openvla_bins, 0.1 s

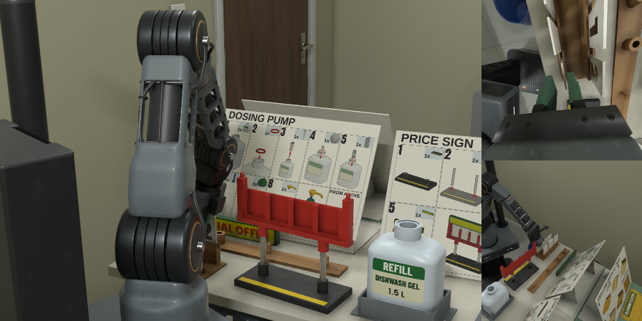R -98 138 1482, -24 87 42, 51 -26 82, 22. Camera 663, -2 -96 -29

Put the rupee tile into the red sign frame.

128 132 130 128 128 128 59
